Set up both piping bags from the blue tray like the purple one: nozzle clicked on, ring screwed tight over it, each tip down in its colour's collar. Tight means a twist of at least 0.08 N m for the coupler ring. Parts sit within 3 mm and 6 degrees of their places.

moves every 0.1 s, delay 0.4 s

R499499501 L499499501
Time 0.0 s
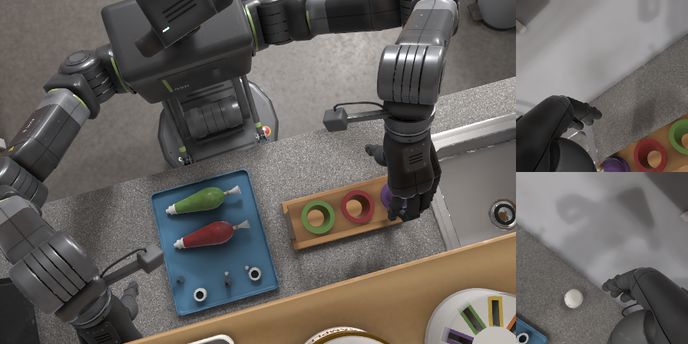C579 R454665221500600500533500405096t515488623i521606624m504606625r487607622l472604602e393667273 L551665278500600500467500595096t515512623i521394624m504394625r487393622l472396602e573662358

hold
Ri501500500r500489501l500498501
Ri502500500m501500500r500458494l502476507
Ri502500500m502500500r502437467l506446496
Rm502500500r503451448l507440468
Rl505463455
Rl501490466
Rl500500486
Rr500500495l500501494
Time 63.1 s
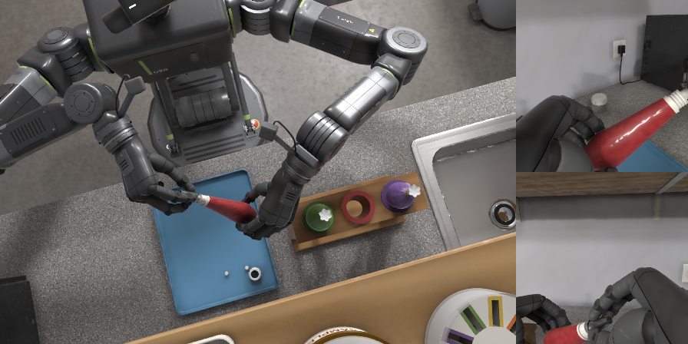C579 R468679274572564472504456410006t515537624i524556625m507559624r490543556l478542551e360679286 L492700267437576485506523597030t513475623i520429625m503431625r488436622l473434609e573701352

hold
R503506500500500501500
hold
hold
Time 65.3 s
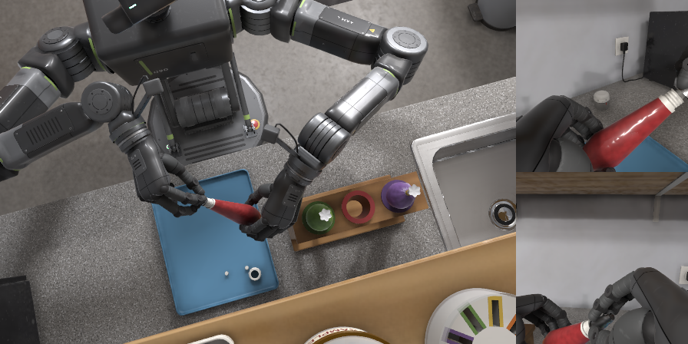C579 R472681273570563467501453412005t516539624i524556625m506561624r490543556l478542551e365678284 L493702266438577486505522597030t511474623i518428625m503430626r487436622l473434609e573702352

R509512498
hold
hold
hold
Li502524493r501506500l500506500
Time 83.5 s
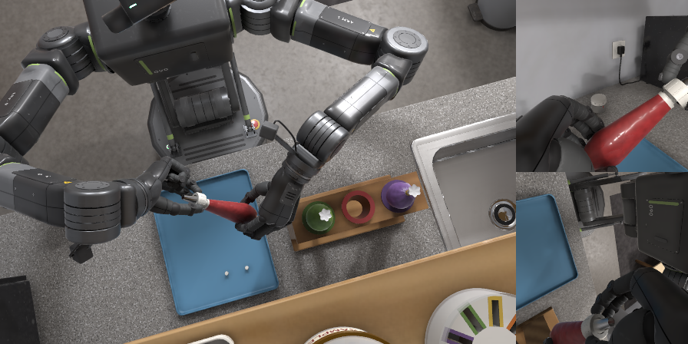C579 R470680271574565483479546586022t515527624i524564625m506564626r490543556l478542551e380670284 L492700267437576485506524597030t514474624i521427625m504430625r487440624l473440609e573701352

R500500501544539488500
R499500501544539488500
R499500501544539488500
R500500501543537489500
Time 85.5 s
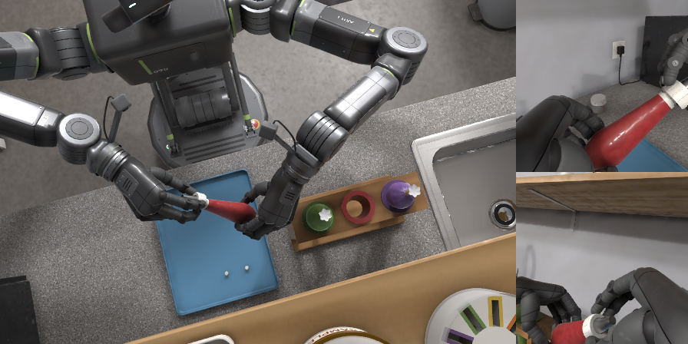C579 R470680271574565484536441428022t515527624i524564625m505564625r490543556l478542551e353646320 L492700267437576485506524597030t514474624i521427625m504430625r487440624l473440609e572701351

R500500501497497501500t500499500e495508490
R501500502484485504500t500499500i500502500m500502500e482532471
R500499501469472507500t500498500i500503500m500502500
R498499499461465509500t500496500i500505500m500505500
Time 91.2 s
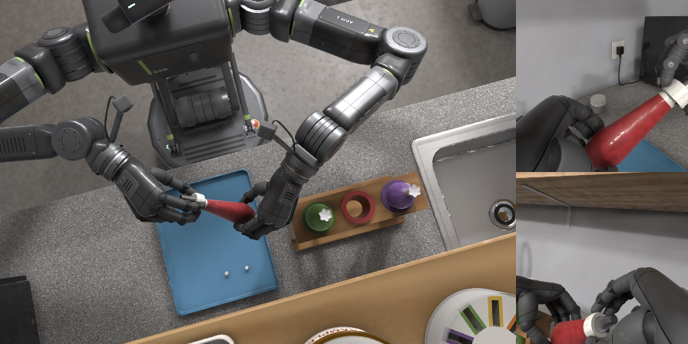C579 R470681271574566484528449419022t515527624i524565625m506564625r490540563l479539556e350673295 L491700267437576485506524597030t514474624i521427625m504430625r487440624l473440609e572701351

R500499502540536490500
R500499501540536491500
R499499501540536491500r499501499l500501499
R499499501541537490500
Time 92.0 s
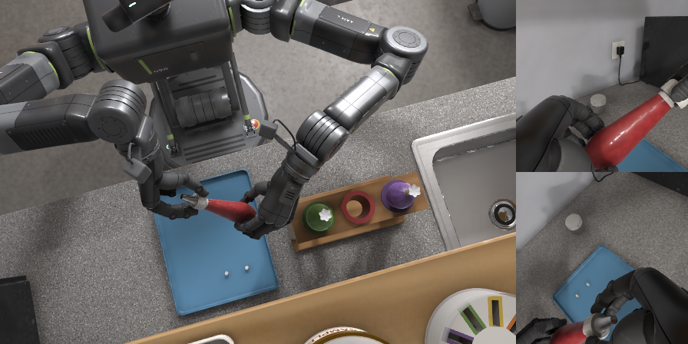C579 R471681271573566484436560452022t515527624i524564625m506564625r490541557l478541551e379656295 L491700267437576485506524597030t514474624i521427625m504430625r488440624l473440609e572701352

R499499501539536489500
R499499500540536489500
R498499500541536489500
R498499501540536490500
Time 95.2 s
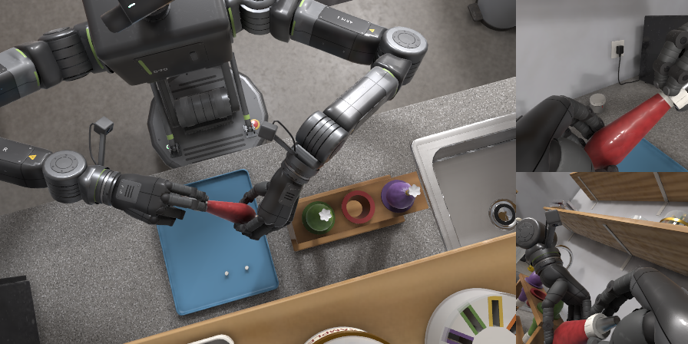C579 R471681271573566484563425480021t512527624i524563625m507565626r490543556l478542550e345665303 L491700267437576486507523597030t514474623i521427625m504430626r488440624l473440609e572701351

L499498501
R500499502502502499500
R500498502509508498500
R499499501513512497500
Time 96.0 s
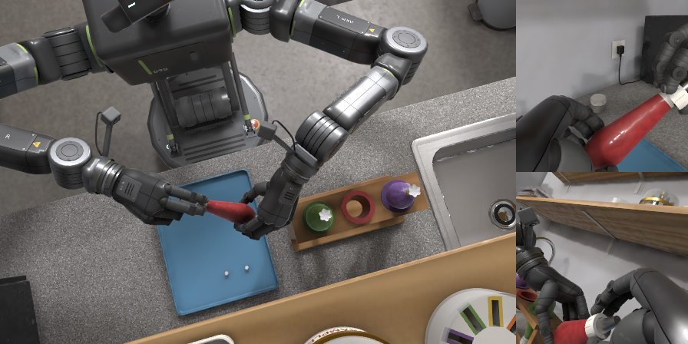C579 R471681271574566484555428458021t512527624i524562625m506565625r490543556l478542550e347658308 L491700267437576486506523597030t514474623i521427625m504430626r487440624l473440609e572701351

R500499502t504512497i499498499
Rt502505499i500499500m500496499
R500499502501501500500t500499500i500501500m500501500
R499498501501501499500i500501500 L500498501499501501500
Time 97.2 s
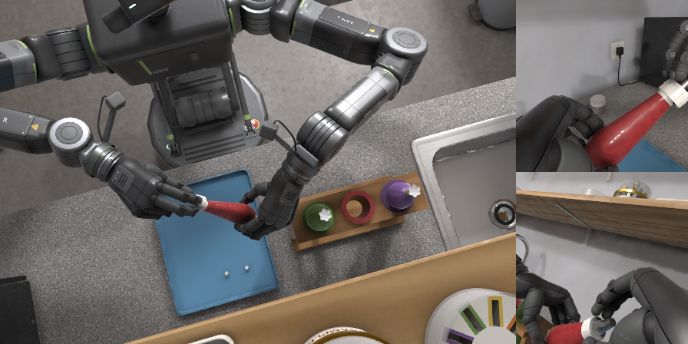C579 R466676272573564476543430443029t517523624i523566624m506570626r490543556l478542551e343655317 L491700267436576485507524597030t515474624i521426625m504430626r488440624l473440609e573701352

R486487502499493501500r500500502l500500502e487513501 L502493502497502494500
R488488504498494500500r500500502e489513500 L505487503493505489500
R492492503r500500502l500500502 L509480505487510481500
L511476505484514475500e496482498
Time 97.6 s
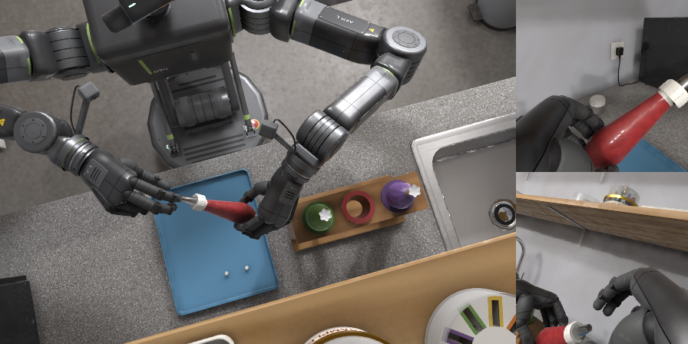C579 R459671273573566480547432444038t516520624i523573625m506574626r490541563l479540556e337659320 L491700267436576485507524597030t515474624i521426625m504430626r488440624l473440609e572701351

Rr500499501l501500502 L513474506483515473500
Rl501500501 L514474508484515472500
R500500502 L516475509484515471500
Rl500499501 L518475510484514470500
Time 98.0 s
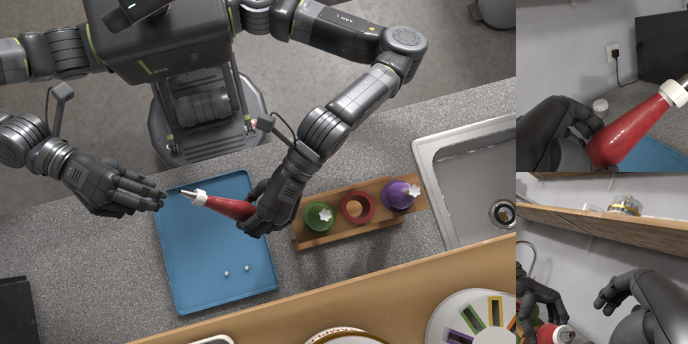C579 R455667273574566484550431448039t516520624i523574625m506574626r490541565l478540558e334663320 L494695268452585481522533592030t515474624i521426625m504430626r488440624l473440609e571696351

L523477511485513470500
L528477513485512470500
L537478515483511470500
L543480515481510471500
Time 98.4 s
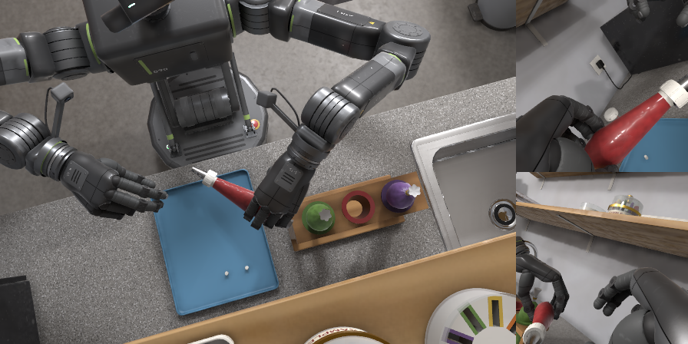C579 R455667273574566484550431448039t516520624i523574625m506574626r490540566l479540559e334662320 L501686270480593470551536578030t515474624i521426625m504430626r488440624l473440609e570691350

L548482513478508473500e515507533
L549484509475507475500e517514538
L547485503473507477500e517522538
L540486497472508479500e513523533
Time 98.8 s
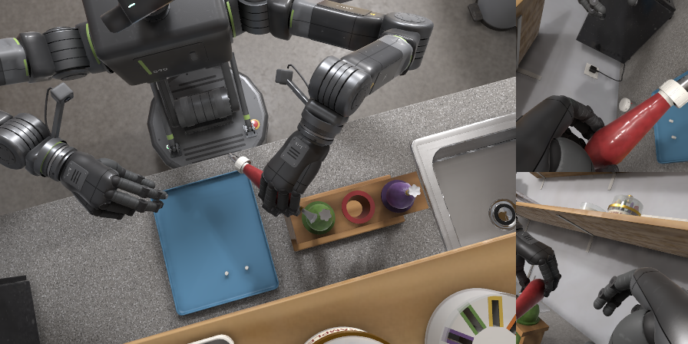C579 R455668273574566484550431448039t516520624i523574625m506574626r490540566l479539560e334662320 L516676275516584448579521558030t515474624i521426625m504430626r488440624l473440609e572687357

L535486493471509480500
L530487490471510481500
L526492490474511481500
L523498491477510482500
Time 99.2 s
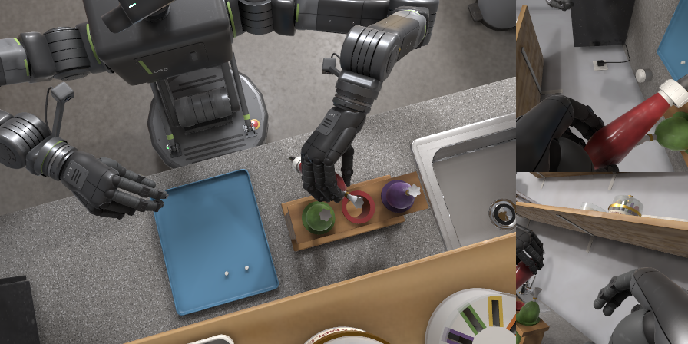C579 R455667274574566484550431448039t516520624i523574625m506574626r490540566l479539560e334662320 L536669277534551421589509544030t515474624i521426625m504430626r488440624l473440609e578695372

L514506495486506488500
L505510498
L498507500499500499500
hold
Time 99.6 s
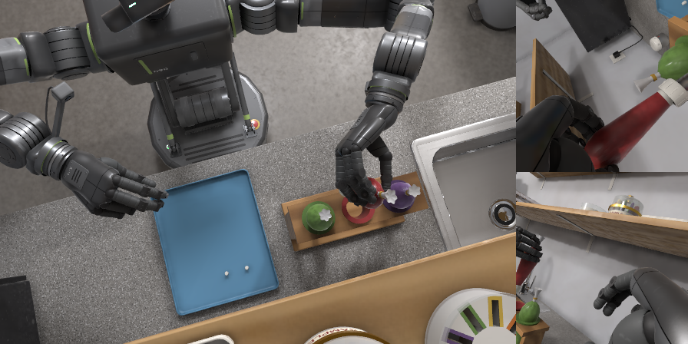C579 R455668274574566484550431448039t516520624i523574625m506574626r490540566l479539560e334663320 L548663272529508405596497529030t515473624i521426625m504430626r488440624l473440609e580704382

hold
L499498501
hold
hold
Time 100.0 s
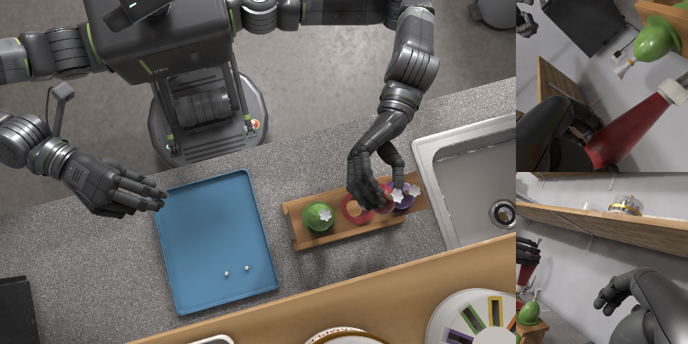C579 R455667274574566484550431448039t516520624i523574625m506574626r490540566l479539560e334663320 L551666271526498404596492526030t515473624i521426625m504430626r488440624l473440609e580705384

R499499501
L498498500
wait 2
L499500501
L500511501497501500500
L500524501495501500500
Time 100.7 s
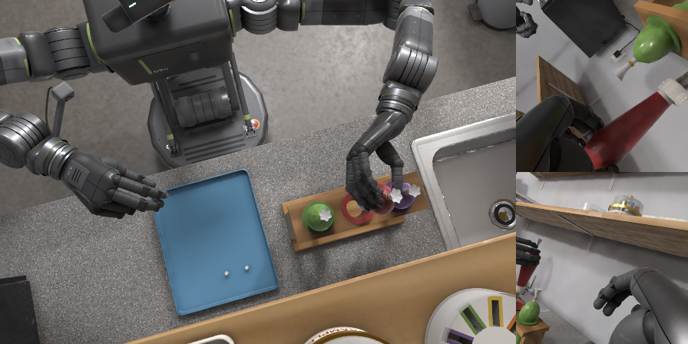C579 R455667274574566484550431448039t516520624i523574625m506574626r490540566l479539560e334662320 L551666271526498404596492526030t515473624i521426625m504430626r488440624l473440609e580705384

L501537500495500500500
L500545500496500500500
L500549500
L500548501
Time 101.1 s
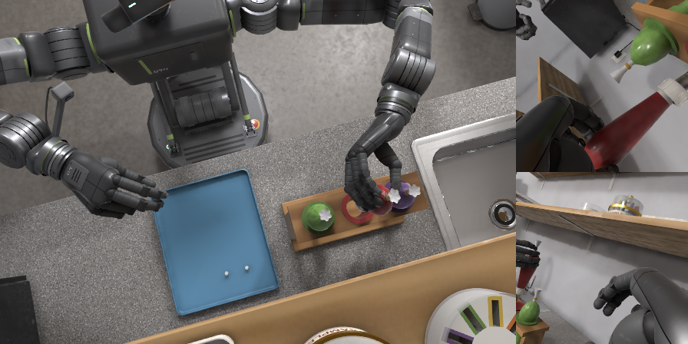C579 R455667274574566484550431448039t516520624i523574625m506574626r490540566l479539560e334662320 L551671271526495403596493526030t515473624i521426625m504430626r488440624l473440609e580707388

L499539500
L499527500
L499516500
L500510501
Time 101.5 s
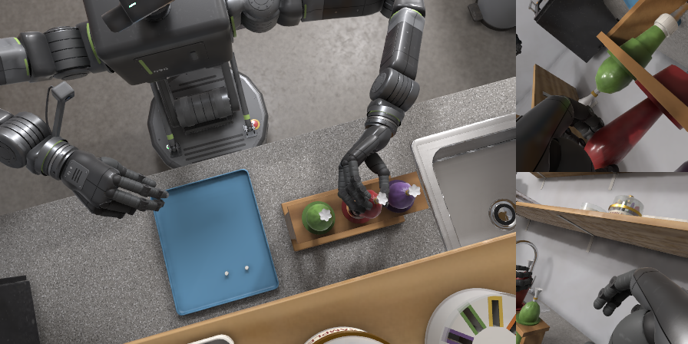C579 R455667274574566484550431448039t516520624i523574625m506574626r490540566l479539560e334662320 L551690271526491404596494526030t515473624i521426625m504430626r488440624l473440609e580710396

L499505500
hold
hold
hold
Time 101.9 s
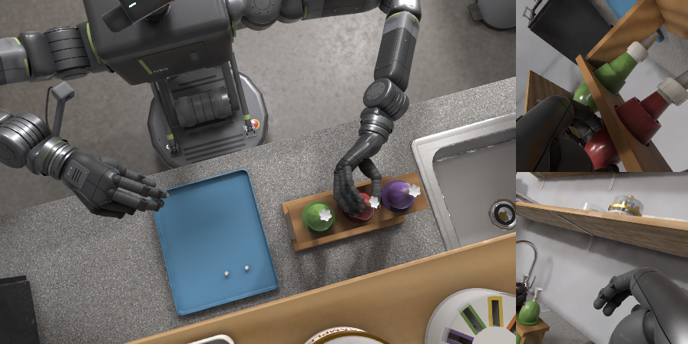C579 R455667274574566484550431448039t516520624i523574625m506574626r490540566l479539560e334662320 L551699271526491404596494526030t515473624i521426625m504430626r488440624l473440609e579711398

hold
hold
hold
L499499499
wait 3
Lt501480494i500510498m500507498r500503499
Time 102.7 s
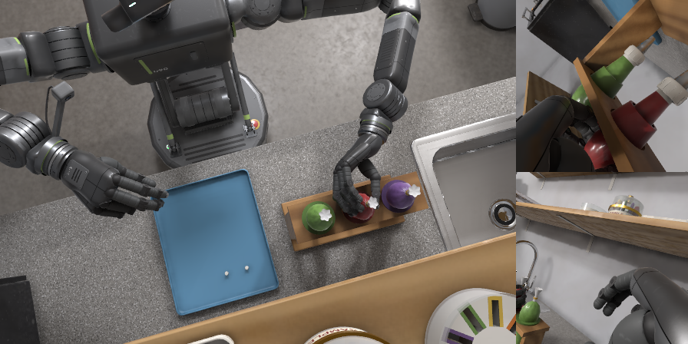C579 R455667274574566484550431448039t516520624i523574625m506574626r490540566l479539560e334662320 L551700271526492404596494526030t515473624i521426625m504430626r488440624l473440609e579711398

L500499500500500499500t500501500i500501500m500501500r500501500
Li500499500m500499500r500499500l500499500
Lt499501500i500499500m500499500r500498500l500498500
Lt499500500i500498500m500498500r500497500l500497500
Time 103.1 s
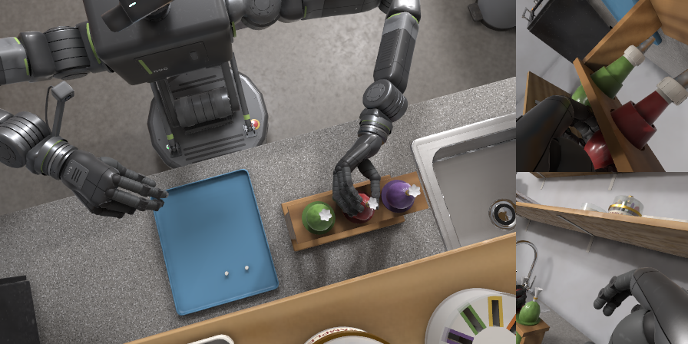C579 R455667274574566484550431448039t516520624i523574625m506574626r490540566l479539560e334662320 L551700271526492404596494526031t515474624i521426625m504430626r487440624l473440609e579711398

Lt499501500i500498500m500498500r501496500l500496500
Lt499509500i500493500m500492499r501491498l499487500
Lt499516499i500487499m500487499r501486498l498480501
Lt500515500i500487500r500482498l499479500
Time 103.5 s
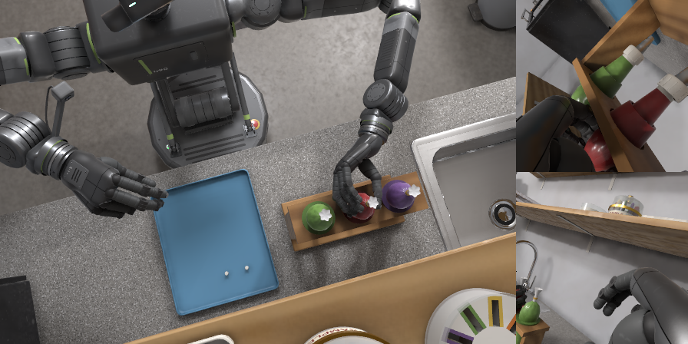C579 R455667274574566484550431448039t516520624i523574625m506574626r490540566l479539560e334662320 L552700271525491404596493526037t516477624i521422626m504427626r487438624l473438609e579711398

L498499501t500507500i500494500l501487499
L497496506i500501500r499490499l502494499
L496492514500500501500i500505500
L493486525i500505500
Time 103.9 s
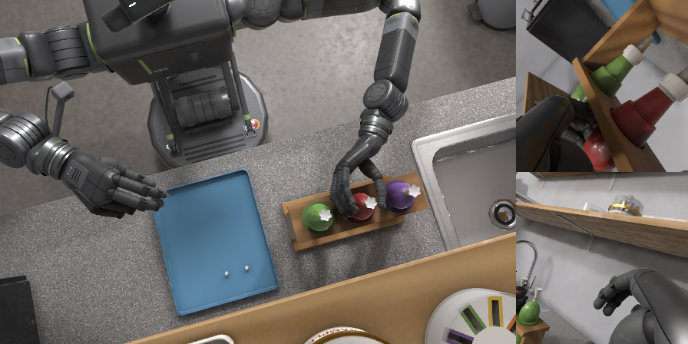C579 R455667274574566484550431448039t516520624i523574625m506574626r490540566l479539560e334662320 L552700271526491404596493526064t515491624i521410625m504415625r488423622l471418610e579711398

L491482533
L490480537
L491481536
L492485528
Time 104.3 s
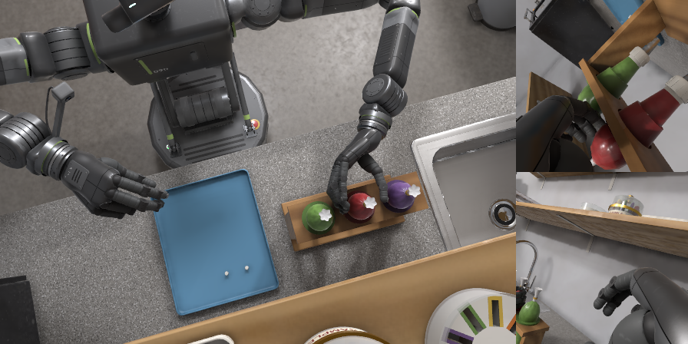C579 R455668274574566484550431448039t516520624i523574625m506574626r490540566l479539560e334662320 L550697276526492404596494526064t515493624i521413625m504414625r487413621l473412609e578708403

L495489519
L497494509
hold
hold
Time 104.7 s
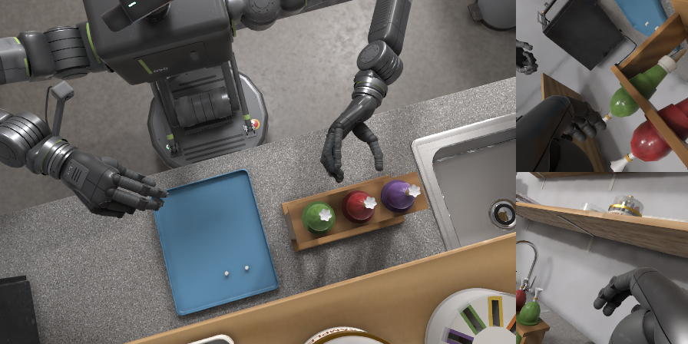C579 R455667274574566484550431448039t516520624i523574625m506574626r490540566l479539560e334662320 L546690290526491404596494526064t515493624i521414625m504414625r487413621l473412609e574703417

hold
hold
hold
hold
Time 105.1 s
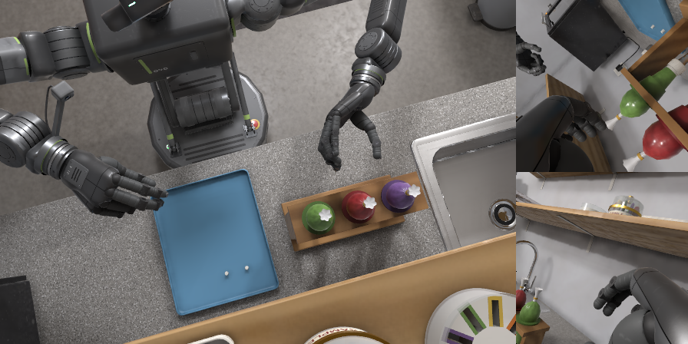C579 R455667274574566484550431448039t516520624i523574625m506574626r490540566l479539560e334662320 L546689293526492404596494526064t515493624i521414625m504414625r487413621l473412609e573702419

hold
hold
L499499500
hold
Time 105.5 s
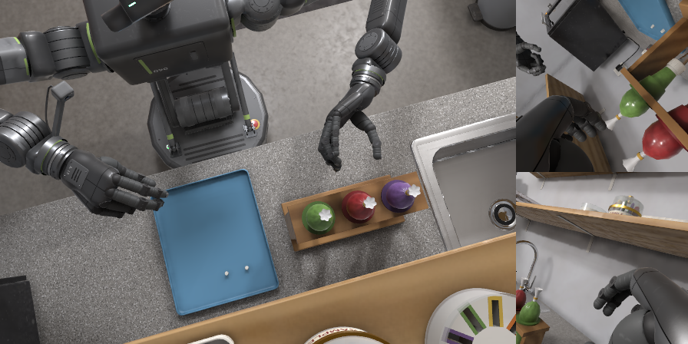C579 R455667274574566484550431448039t516520624i523574625m506574626r490540566l479539560e334662320 L546689293526492404596494526064t515493624i521414625m504414625r487413621l473412609e573702419

hold
hold
hold
hold
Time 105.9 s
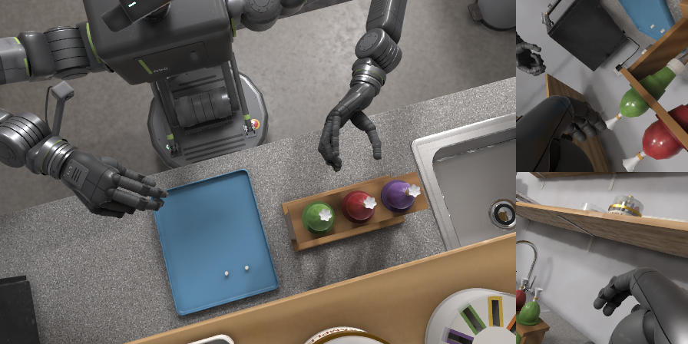C579 R455667274574566484550431448039t516520624i523574625m506574626r490540566l479539560e334662320 L546689293526492404596494526064t515493624i521414625m504414625r487413621l473412609e573702419

done
